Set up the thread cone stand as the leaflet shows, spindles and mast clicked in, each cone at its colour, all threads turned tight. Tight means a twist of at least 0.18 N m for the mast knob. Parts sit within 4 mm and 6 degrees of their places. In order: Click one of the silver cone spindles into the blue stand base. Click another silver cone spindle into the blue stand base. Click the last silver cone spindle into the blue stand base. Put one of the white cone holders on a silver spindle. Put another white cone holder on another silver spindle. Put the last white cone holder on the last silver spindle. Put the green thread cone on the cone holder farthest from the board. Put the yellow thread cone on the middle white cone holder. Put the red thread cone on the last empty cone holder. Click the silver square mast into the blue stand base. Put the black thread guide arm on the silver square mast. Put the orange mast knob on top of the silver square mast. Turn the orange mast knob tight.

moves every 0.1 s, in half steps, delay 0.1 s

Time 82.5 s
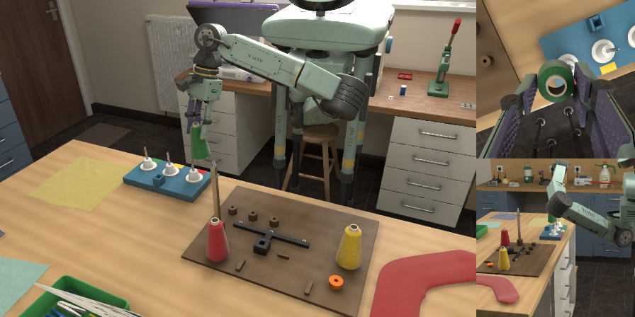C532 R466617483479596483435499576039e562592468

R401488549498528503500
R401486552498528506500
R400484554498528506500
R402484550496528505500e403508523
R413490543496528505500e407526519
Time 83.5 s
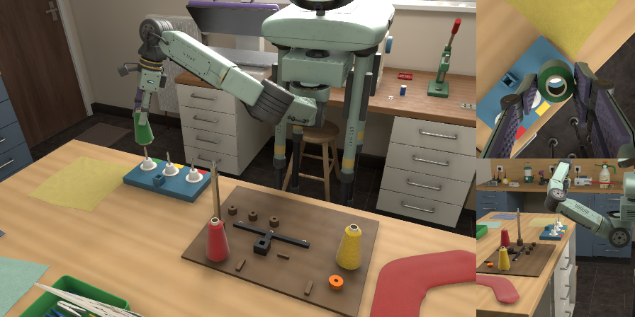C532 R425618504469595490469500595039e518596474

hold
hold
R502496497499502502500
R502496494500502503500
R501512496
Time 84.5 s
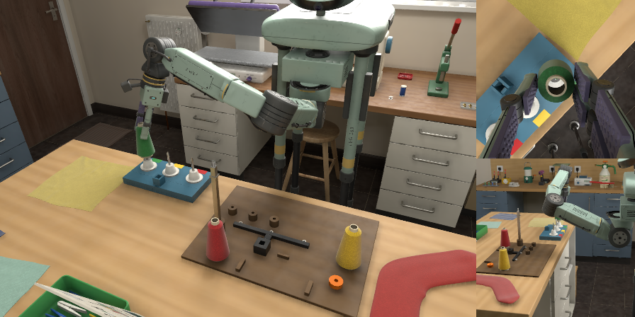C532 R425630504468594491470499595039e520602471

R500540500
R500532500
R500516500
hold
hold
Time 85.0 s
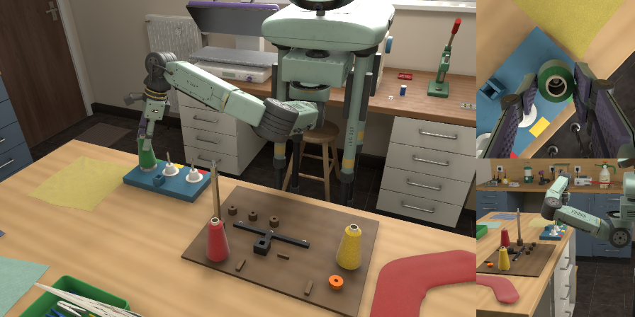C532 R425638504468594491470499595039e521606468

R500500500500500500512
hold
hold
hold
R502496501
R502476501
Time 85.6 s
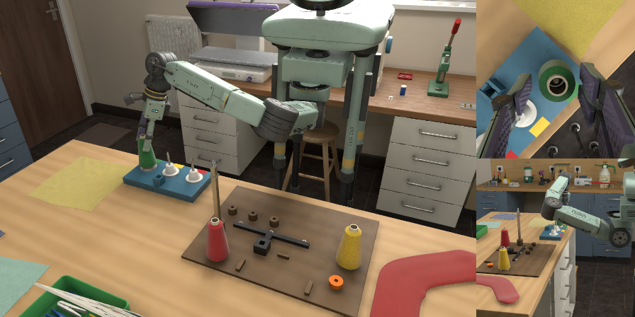C532 R425638504468594491470499595052e521606468

R501448498
R507422495e498470516
R518414486501498498504e505468514
R544440466501488498500
R569476445502478497500
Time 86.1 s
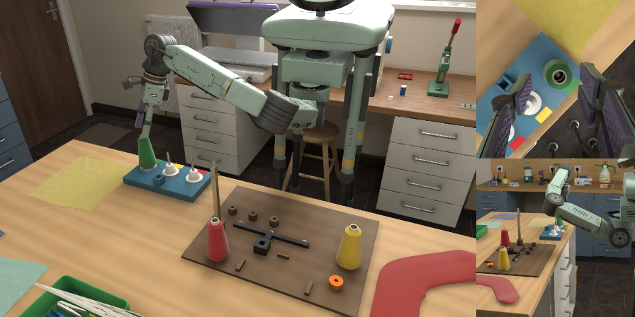C532 R427623502468594491470499595052e521600471

R582498434502474497500
R587502431501474496500
R589504432501476496500
R589504432501476496500e580514479
R591504429501474496500
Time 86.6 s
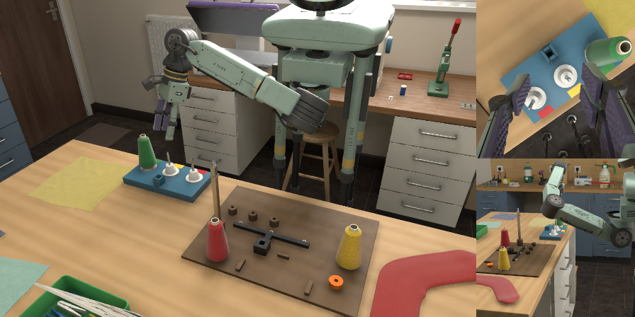C532 R447620487472595486451498587056e541599465

R590502431502474497500
R589502432501476496500
R586504433501476496500
R586504433501476496500
R587502431500474497500e589492516
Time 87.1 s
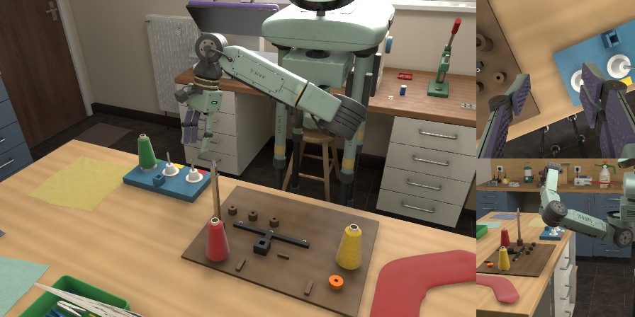C532 R471621469478596482432499574056e563603462

R587502431498474499500e588488523
R589502432498476499500
R590502431500476497500
R586502433500476497500
R587502431498474499500e571488535
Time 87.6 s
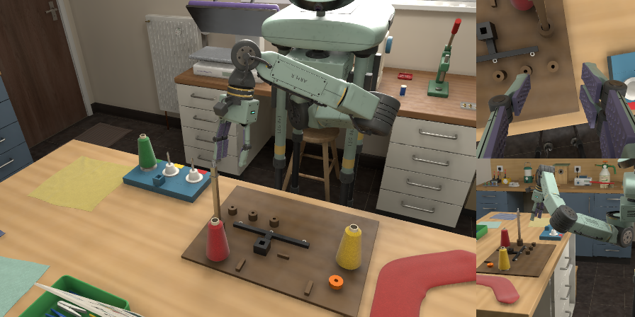C532 R494622451484596478418499557056e585603467

R590502431498474499500e568484540
R587500434497476500500
R587502431497476500500
R586502433496476499500
R587502434496474499500
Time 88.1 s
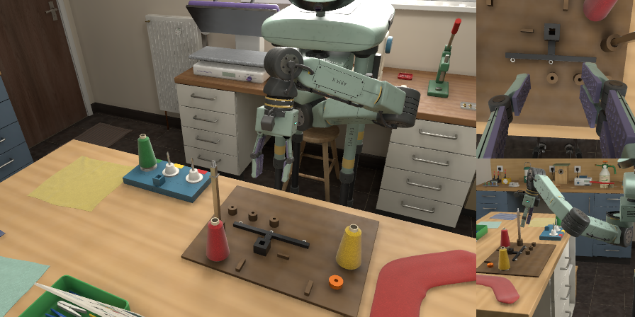C532 R518622432489596473407500536056e601603475

R589502432497474500500
R588502429497476500500
R588502429496476499500
R587502434494474501500
R581506439494476501500
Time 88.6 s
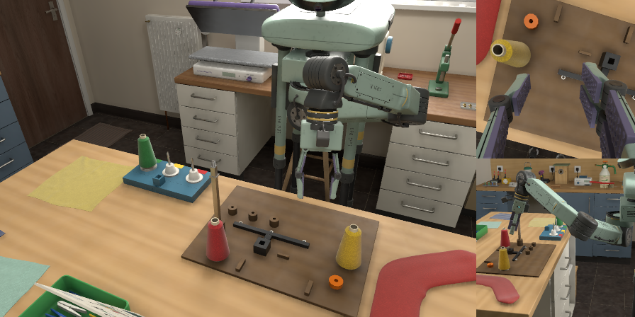C532 R541623415496595469401500515056e609605480

R568514446494478501500
R544528463e513522500
R523538480
R508526493498498499500
hold
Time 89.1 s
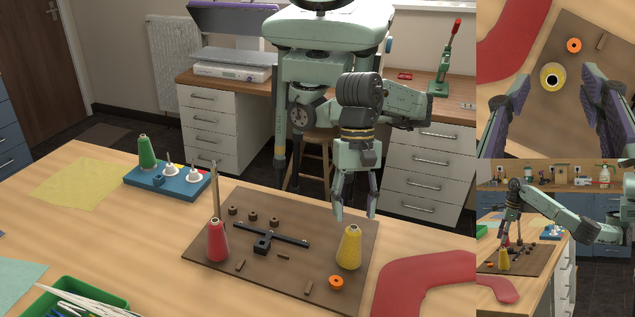C532 R556628403499594466400499500056e613609482

hold
hold
hold
R500518503
R503534505
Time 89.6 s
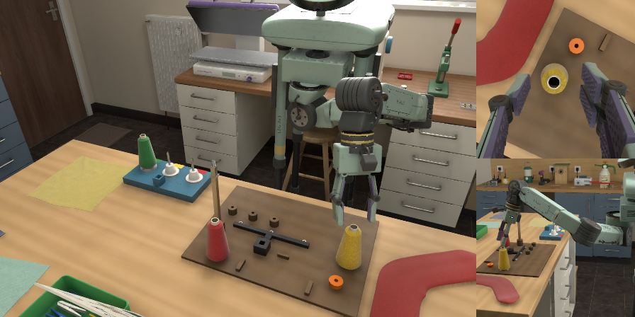C532 R556629403500594466400500499056e614610482

R503550505
R502552501
R500546500
R498534499
R499518502
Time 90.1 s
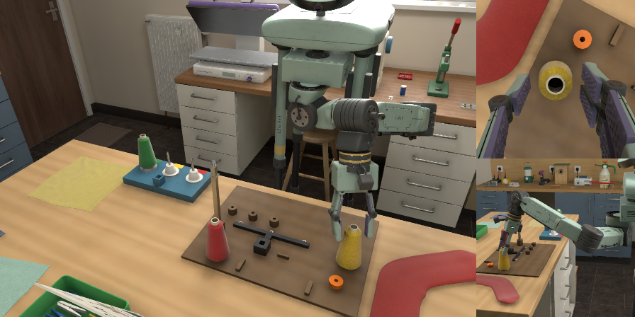C532 R557641403500594466400500499056e617616483

hold
R500502500
R500500500500502500460
R500500500500502500460
R500500500500500500460
R500500500500500500460
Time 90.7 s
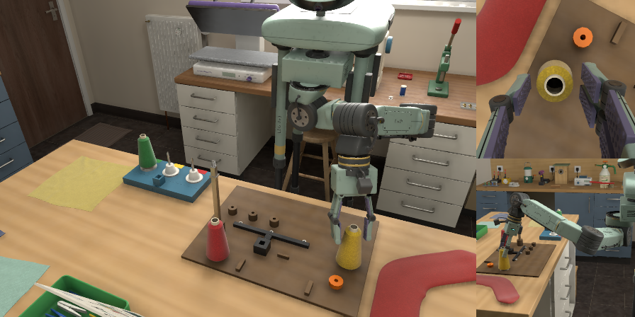C532 R557643404500594466400500500052e618617483

R500500500500500500460
R500500500500500500490
R500500500500500500490
R500500500500500500490
hold
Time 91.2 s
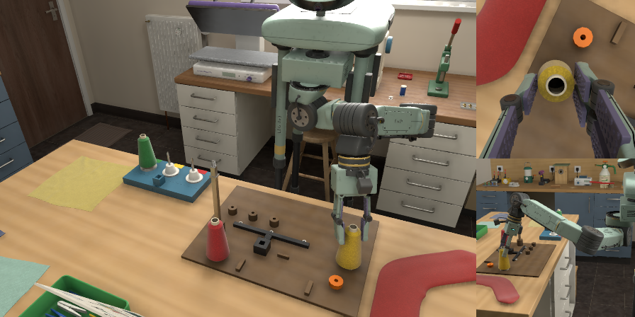C532 R557643404500594466400500500040e618617483

hold
R493476505
R483454515
R459452534503510500500
R437468552504522498500
R421478565504526498500
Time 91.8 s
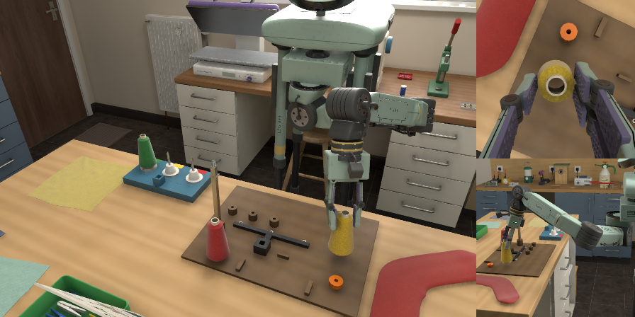C532 R551635408498594467400500505039e616613483

R415480570503526500500
R412480573504526501500e472490481
R412480573506526499500e466490476
R409480574503528500500
R412480571503526500500
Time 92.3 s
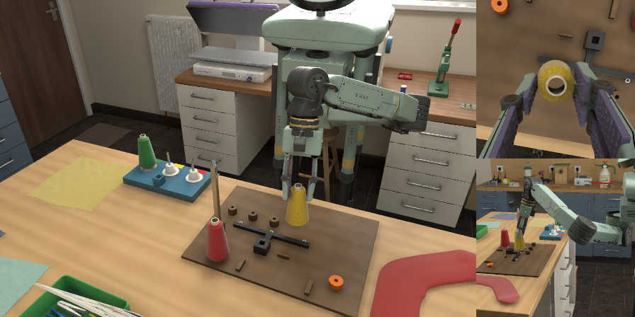C532 R528630427492595471404501528039e609609479

R409478574503528500500
R412480573502526501500
R412480573502526501500
R412480573502526501500
R411480572502526501500
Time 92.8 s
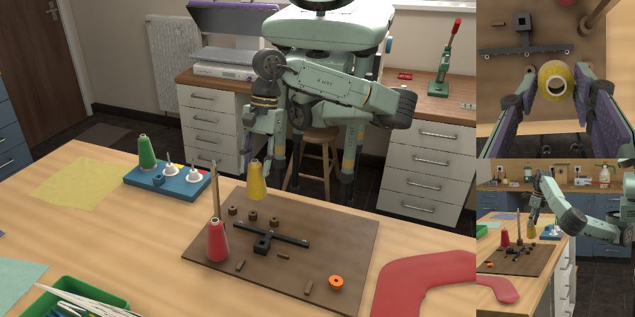C532 R505625446486596474414501551039e597603473

R409480574500528503500e430482479
R412478573500528503500e426482480
R412480573500526503500e425480485
R413480572500526503500
R411480572500526503500
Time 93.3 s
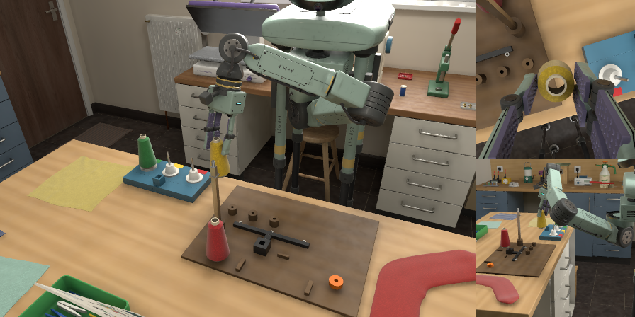C532 R481620465479595479428500570039e579597468

R409478574500526503500
R411480575498526503500e404494493
R412480573498528503500e398510491
R413482572498528503500e403504500
R422486564496526505500e420492511
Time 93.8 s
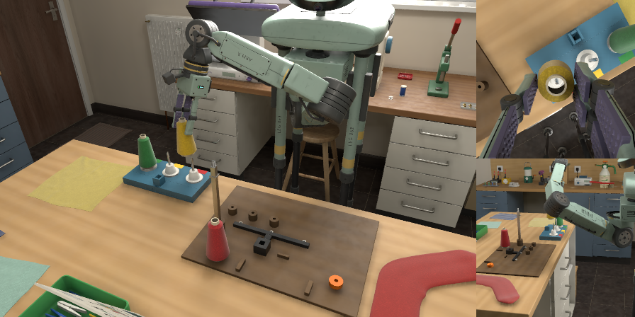C532 R457614485473595484448499585039e554593467

R435492553496522505500
R455514538499514504500
R474532520
R489526507
R498510503
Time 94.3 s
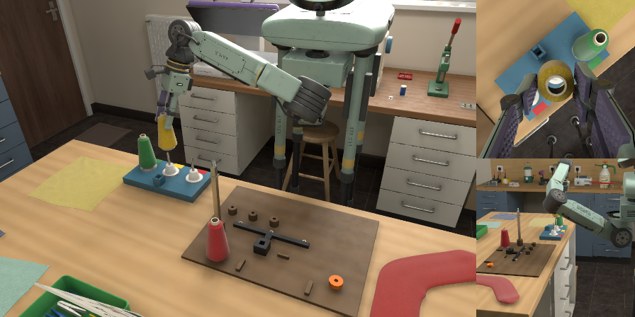C532 R444617495469594486459500591039e540593469

hold
hold
R500518497
R498536496502500501500
R498554496
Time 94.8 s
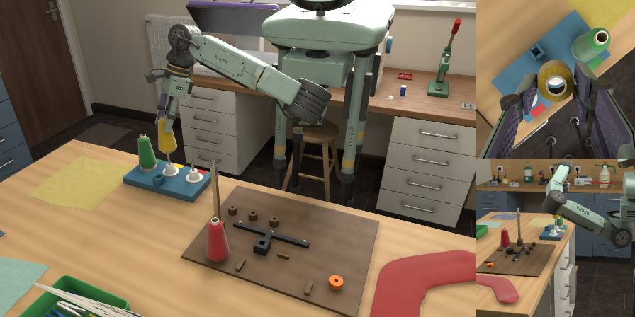C532 R444620495469594486459500591039e540594468

R500562497
R501560498
R500552500
R500540500
R500530500
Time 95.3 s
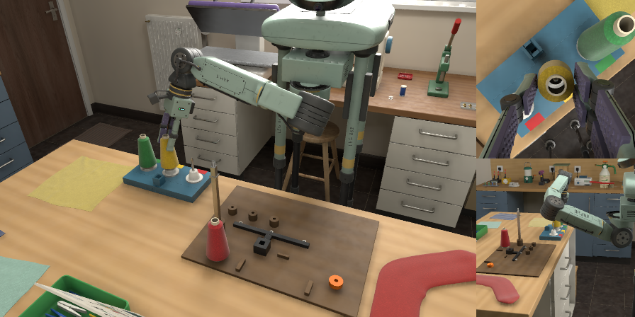C532 R444634495468594487459499591039e542600464

R502518501
hold
hold
hold
R500500500501500498512
hold
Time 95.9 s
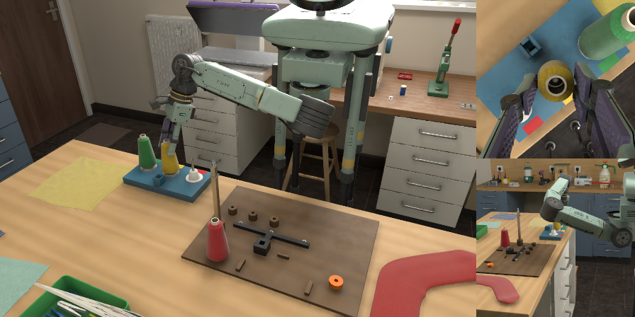C532 R444638495468594487459499591039e542602464

hold
hold
hold
hold
R500486500e498502499
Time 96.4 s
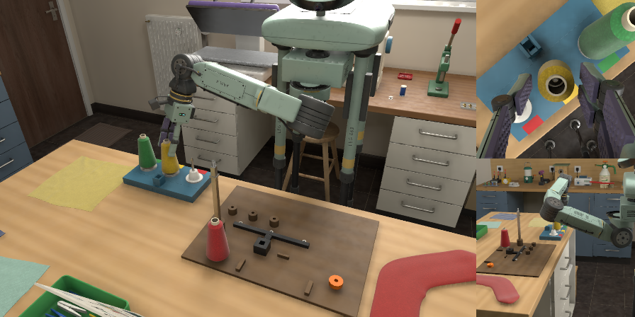C532 R444638495469594487459499591052e542602464

R500462500
R502434494500500500504
R504414485
R512426459
R522460423
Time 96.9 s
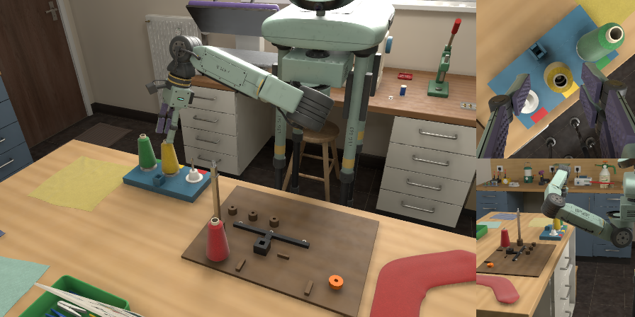C532 R445623493468594487459499591056e541598466

R530494399
R532504391
R533506389
R533506393
R534504392e534528489
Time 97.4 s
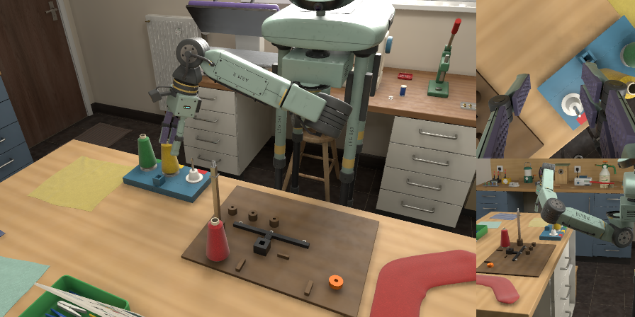C532 R452621469468594488459498591056e552601463

R534504392497500500500
R534504392
R533504389498500499500
R534504392
R533504393
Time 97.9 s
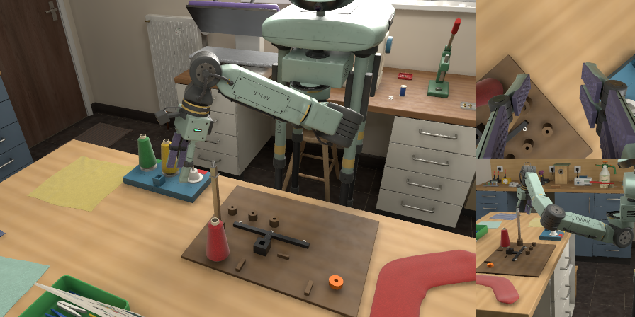C532 R461622440469594487460499592056e559607461

R538504393
R544504398
R558506416
R579508445496500499500
R574518474
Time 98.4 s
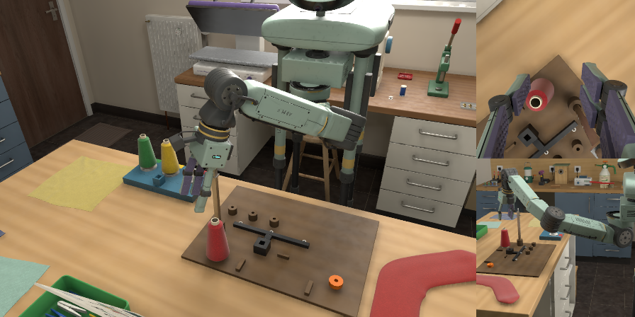C532 R475623413469594487460499592056e561609460

R546534493
R516536502
R503522502
hold
hold
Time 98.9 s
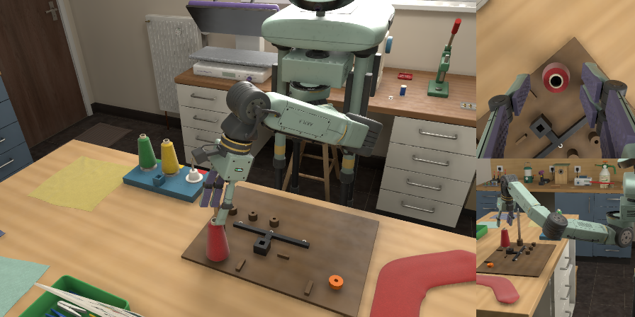C532 R483630411469594486460501592056e572614460

R502518501
R503536502503500500500
R502548501e512534494
R500552500e512536494
R500546500e511530496
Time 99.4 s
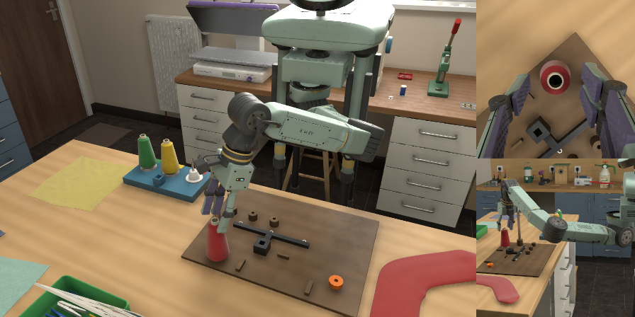C532 R484637411469594487460500592056e573617459

R500536500
R500518500
hold
hold
R500500500500500500460
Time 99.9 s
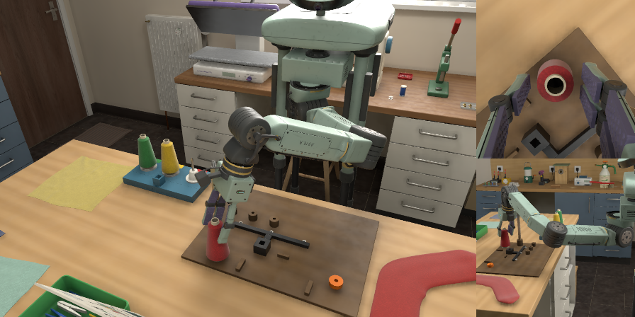C532 R484643411469594487460500592056e575622459

R500500500500500500460
R500500500500500500460
R500500500500500500460
R500500500500500500460
hold
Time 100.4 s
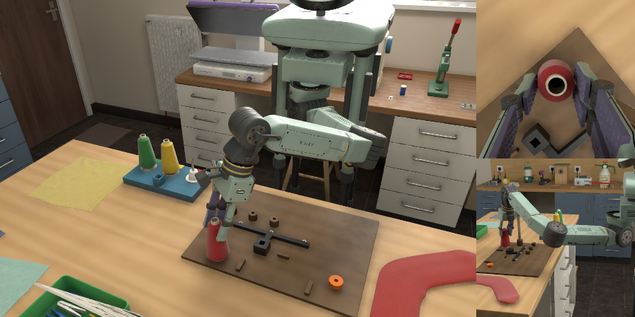C532 R484643411469594487460500592039e575622459

hold
hold
R500476500
R500450500
R497420500
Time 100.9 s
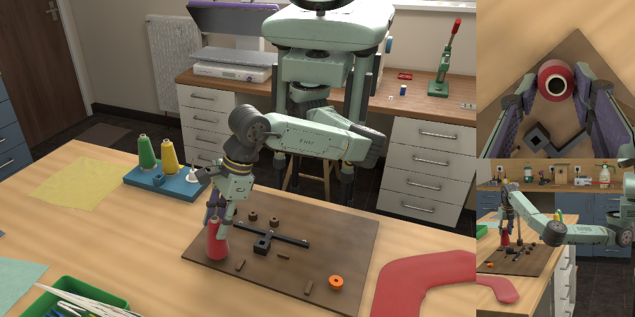C532 R484640411469594487460500592039e575621459

R492406501
R473408499498498499500
R452422503498496499500
R440450532500496500500
R444478565499496502500
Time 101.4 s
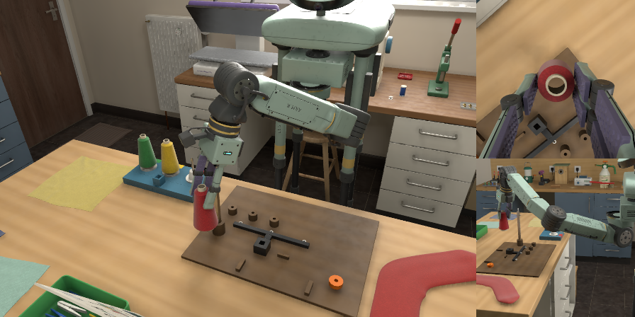C532 R477619412470594487459500591039e563607461

R459490592499494502500
R476490603500492500500
R486488606e512494504
R490488604503496500500
R490490607503494500500
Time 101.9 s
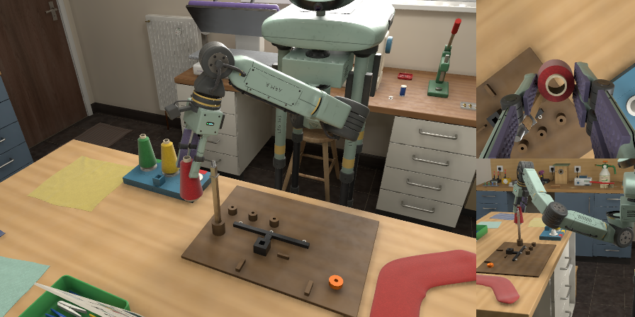C532 R468616437470594484454501589039e563604462

R490490607503494500500
R489490608502496501500
R490490607502496501500
R491490605501496498500
R491490602501496498500
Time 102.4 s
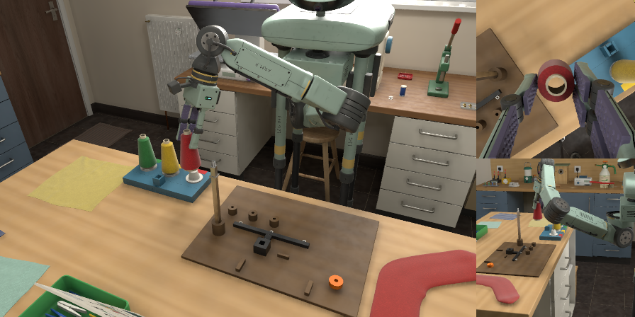C532 R466613464471594483449500586039e563598464

R491494599503494500500
R492504585e478482508
R493520558e484498500
R497532530500500500500e495510493
R500526510e502510494
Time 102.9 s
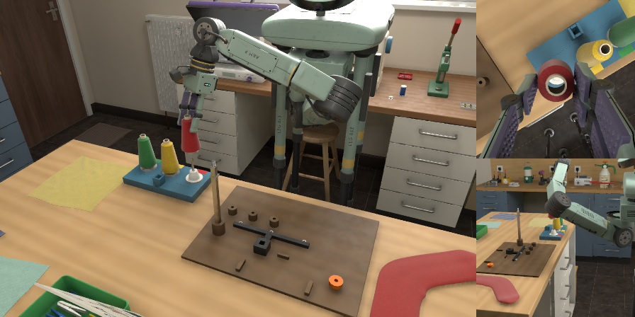C532 R463615486472594482447500585039e558593467

hold
hold
hold
R500518497502500501500
R500538497
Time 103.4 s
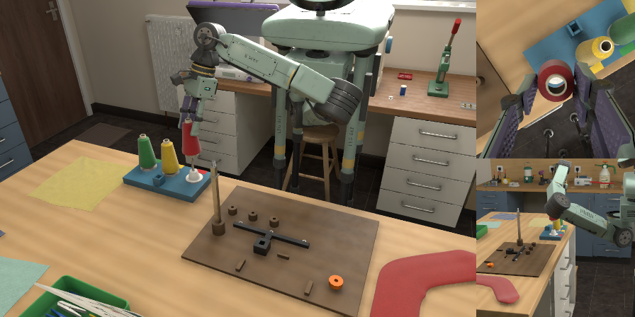C532 R463617486472594482446500584039e558594466

R500556497502500501500
R500562500
R499560502
R500550500
R502540501
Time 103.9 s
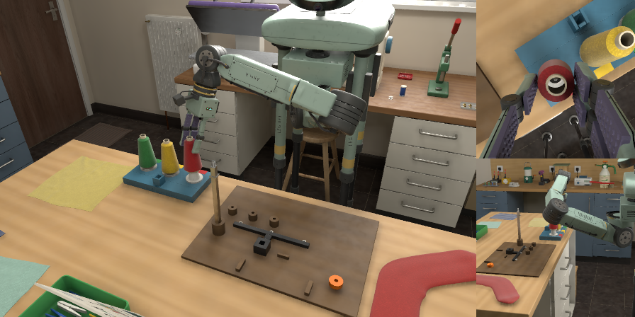C532 R463632486471594483446499584039e561600463

R500532500
R500518500
hold
hold
hold
R500500500500500500512
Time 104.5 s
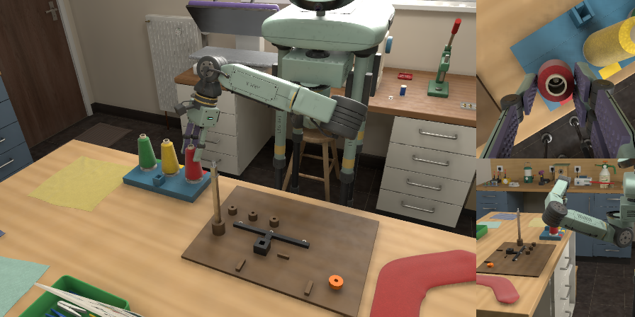C532 R463638486471594483446498584039e562603462

hold
hold
hold
hold
hold
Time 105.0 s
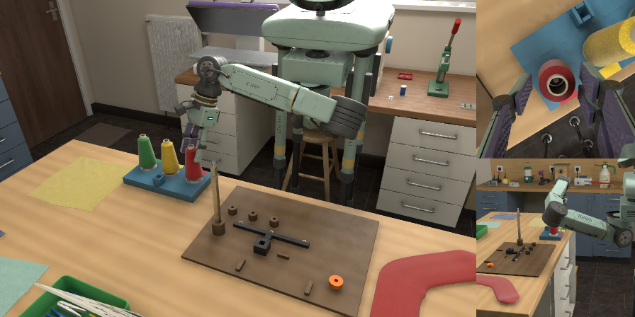C532 R463638486471594483446498584051e562603462

R500486500
R500462500
R502436497
R505414491e492470514
R509416469501492498481e497474513
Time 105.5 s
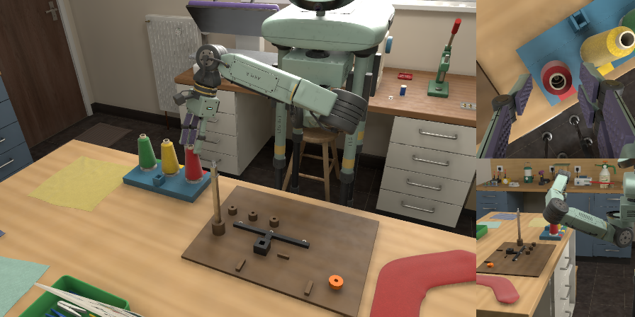C532 R463628485471594483446498584051e561600464

R518434438501480498500
R528456413501472498500
R534462402498470499500
R535466400498472499500
R532466401498472499500
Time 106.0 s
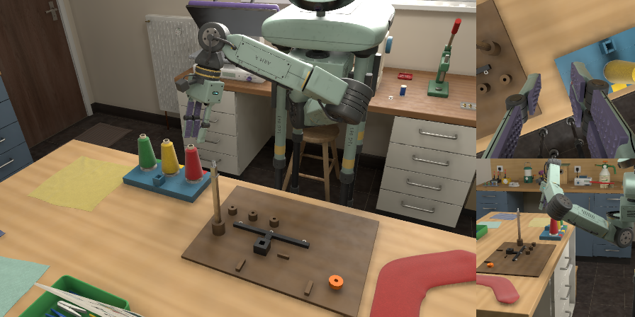C532 R470613466476595479431498572032e565594467

R532466401498470499500
R531466402496470499500
R532468403496472499500
R532468403497472500500
R526478421497476500500
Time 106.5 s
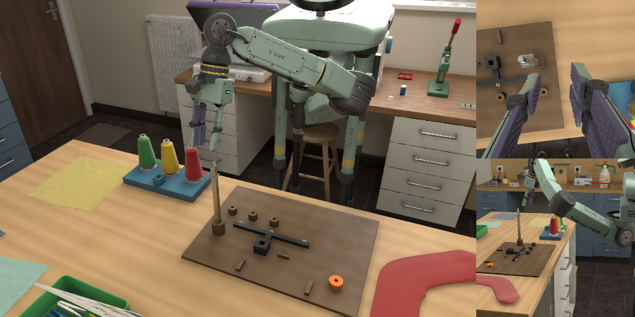C532 R479604440483595473415499552032e567590469

R516496447497484500500
R507508472497492500500
R503506490
R501502498497500500500
hold
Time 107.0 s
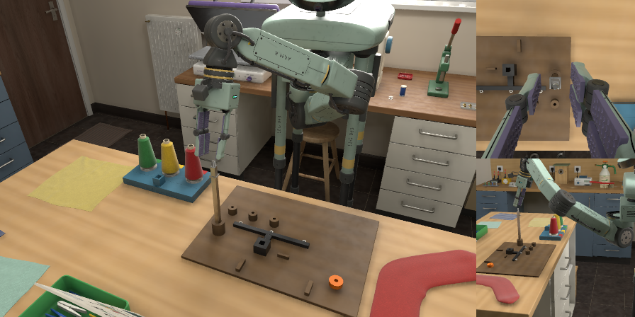C532 R482603430485594470410500543032e567589470

R500500500
R500508500
R500522500
R500536500e511522489
R500544500e514526485
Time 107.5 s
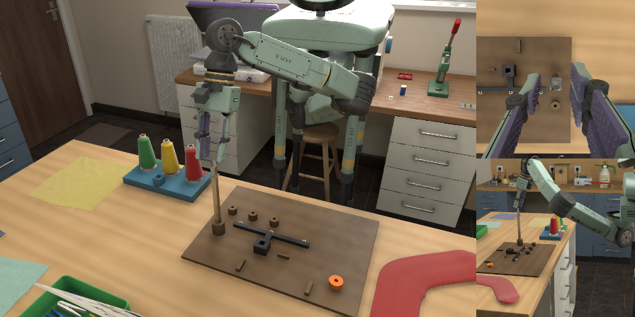C532 R482605430485594469410500543032e568590470

R500544500
R502536501
R502526501
hold
hold
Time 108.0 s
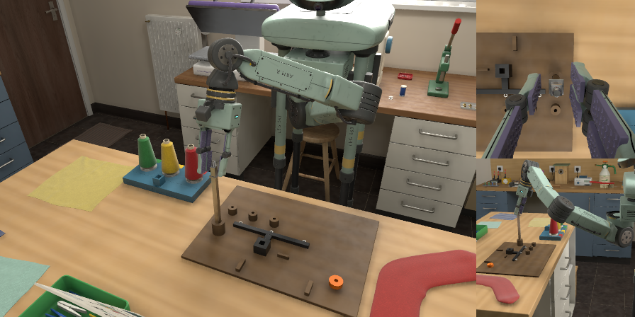C532 R482615430485594469410500543032e571595467

hold
R500500500500500500468
hold
hold
hold
hold
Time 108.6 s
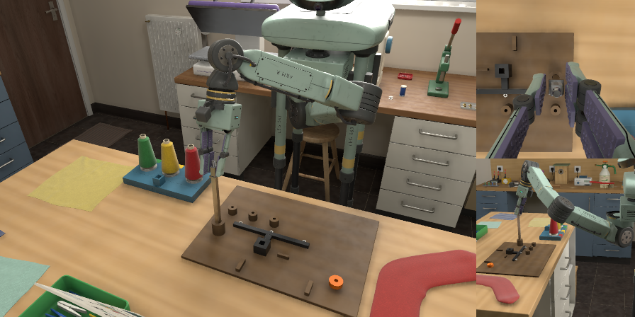C532 R482615430485594469410500543017e571596467

hold
hold
hold
hold
hold
R500474500
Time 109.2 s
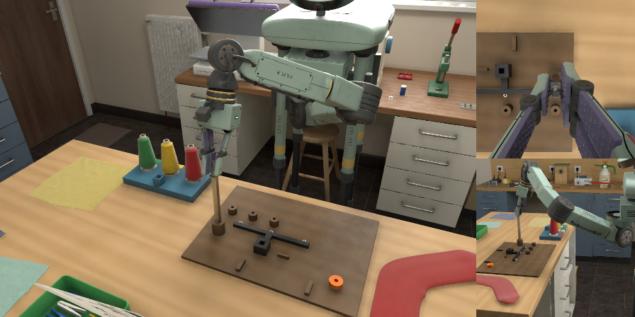C532 R482615430485594469410500543011e571596467

R499448502500502500500
R489428511500508497500
R479426524501518496500
R459446546505538494500
R442476564506558492500
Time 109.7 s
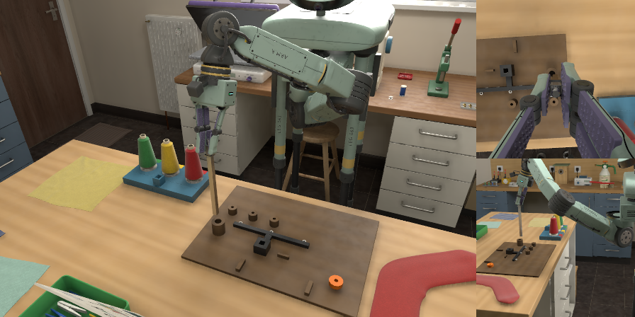C532 R479601434484595472414501552011e565589470

R431494575506570492500
R428496579507572495500
R428496579507572498500
R428496579506570499500
R428498579504570501500e431520497
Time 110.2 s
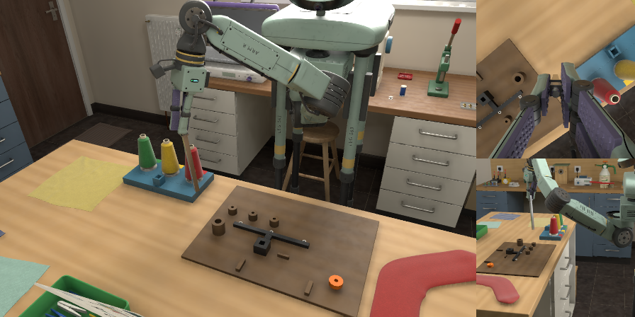C532 R463599451478597488455501589011e551590469

R430496580503570505500
R430496580504572508500
R431496575503570510500
R441500566501564511500
R454508553500554513500
